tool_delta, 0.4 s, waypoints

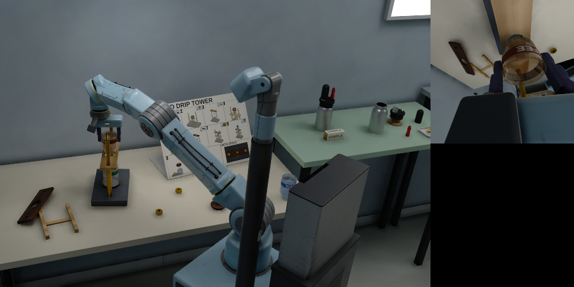R -355 930 1666, 1 100 0, 100 -1 9, 57. Base. Camera 1159, 3 49 87, 100 -6 0

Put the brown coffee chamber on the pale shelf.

R499500509500500500490 B500500500
